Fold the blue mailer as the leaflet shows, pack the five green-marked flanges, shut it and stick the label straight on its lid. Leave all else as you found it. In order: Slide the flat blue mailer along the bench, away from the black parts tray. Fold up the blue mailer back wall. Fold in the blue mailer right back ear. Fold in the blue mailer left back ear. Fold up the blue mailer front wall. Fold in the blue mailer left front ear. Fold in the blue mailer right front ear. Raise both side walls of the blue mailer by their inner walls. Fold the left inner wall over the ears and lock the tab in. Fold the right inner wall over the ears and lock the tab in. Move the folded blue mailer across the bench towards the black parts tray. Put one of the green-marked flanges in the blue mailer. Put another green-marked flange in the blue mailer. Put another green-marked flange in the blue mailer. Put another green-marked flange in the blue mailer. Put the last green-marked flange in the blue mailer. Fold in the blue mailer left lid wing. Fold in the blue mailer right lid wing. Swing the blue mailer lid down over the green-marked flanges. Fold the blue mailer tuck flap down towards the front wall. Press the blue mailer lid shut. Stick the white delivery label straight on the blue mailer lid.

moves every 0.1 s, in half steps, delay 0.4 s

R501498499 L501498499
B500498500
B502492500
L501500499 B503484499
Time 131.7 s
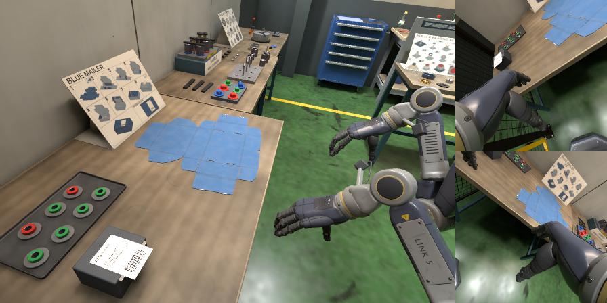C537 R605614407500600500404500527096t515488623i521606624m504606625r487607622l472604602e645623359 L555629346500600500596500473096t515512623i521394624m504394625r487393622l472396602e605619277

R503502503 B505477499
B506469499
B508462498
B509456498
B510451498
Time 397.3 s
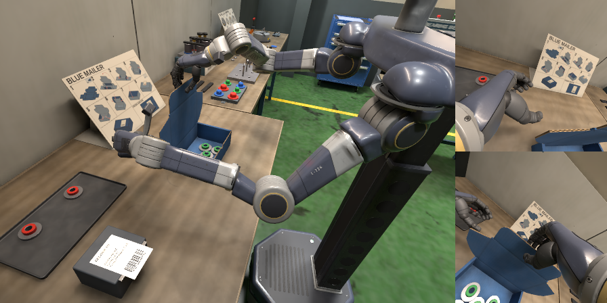C537 R467588452472596504405472514018t516531624i521564625m504563625r488563622l472565609e543578509 L436616419505550586600500494064t515492624i521413625m504413625r488413622l472411609e534608353

Rt499495502i500501501m500499501r500497500l500496500
Rt499491503i500500502m500497501r500495500l500494500
Rt500495502m500495500r500495500l500494500
Ri500496500m500495500r500495500l500494500
Ri500494500m500495500r500495500l500494500
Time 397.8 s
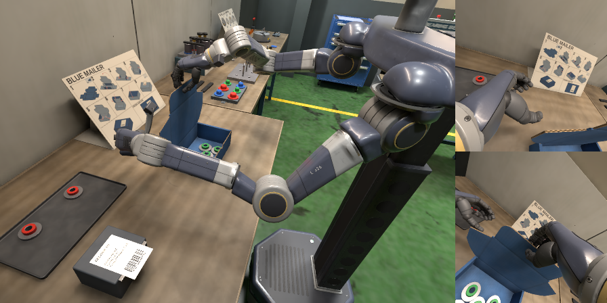C537 R468589452472596504405472514008t516538622i521561624m504561625r488563622l472565609e543579509 L436616420506550586600500494064t515492624i521413625m504413625r488413622l472411609e534608353

Ri500494500m500495500r500495500l500495500
Ri500494500m500495500r500495500
Rt500508498i500496498m500498499
Rt501520494i499491496m500496498
Rt503530488i499486493m501494496
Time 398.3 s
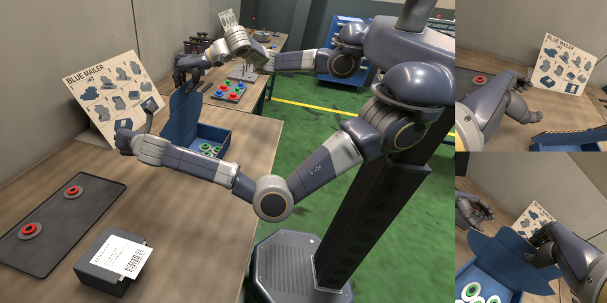C537 R467589452472596504405472514009t515531625i521557626m504555626r488555622l472555610e543579509 L436616420506550586600500494064t515492624i521413625m504413625r488413622l472411609e534608353

Rt503528487i499484492m501493496r500496500l500496500
Rt503526488i499483492
Ri499482492m500492496
Rr501495497
Rr501495497
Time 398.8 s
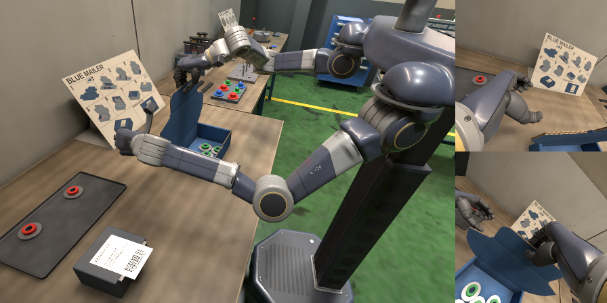C537 R467589452472596505405472514000t516539623i521553625m504551624r488551622l472553610e543579509 L436616420506550586600500494064t515492624i521413625m504413625r488413622l472411609e534608353

hold
hold
R503496497
Re499492501
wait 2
R504498499501502507500 L507498499
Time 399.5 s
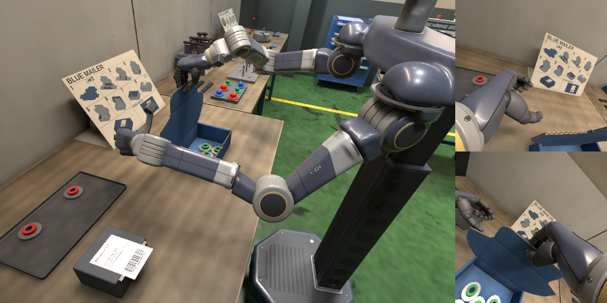C537 R467589452472596504405472514000t516539623i520552625m504550624r487548622l472549610e543579509 L436616420506550586600500494064t515492624i521413625m504413625r488413622l472411609e534608353

R506500497502502517500 L509498498
R511506498505500528500 L513498496
R516512496506500538500t502526488l501498499 L517496495
R524524494507500546500 L520496492e510508488
R529534493508500547500e539556516 L523496492e513510485
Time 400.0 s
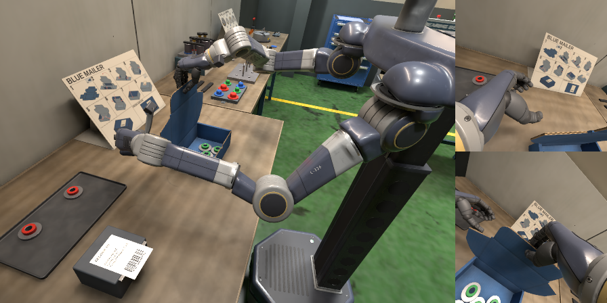C537 R467589452470595505406470514000t516539623i520552625m504550624r487548622l472549610e544578510 L437616421506550586600500494064t515492624i521413625m504413625r488413622l472411609e534609353

R529548493507500546500e543560512 L524498494e516514488
R523560492505502547500t503526488i499484493m501493497e545566505 L526498495e519516491
R514568495505502547500e545564499 L527498500t500501500e520516492
R507570496507500546500e540554493 L527500500
R501566499505500544500e527542488 L530498503t500503500
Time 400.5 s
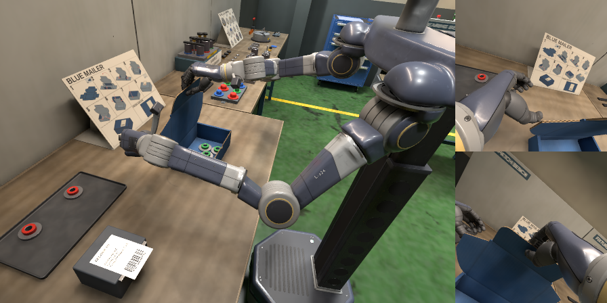C537 R471590451437577510424437511000t516540623i520552625m504550624r487548622l472550610e551589514 L441615419505550586600500494064t515492624i521413625m504413625r488413622l472411609e537611351

R499560499504500543500t504528486i501486493m500492496r501495498e513532482 L531496504
R497550500503500530500 L531496510t499505500
R494538500501498510500t504528486i500484492 L526496514
R497514500495498486500 L522498515t500507500
R500492500492498464500 L521500516
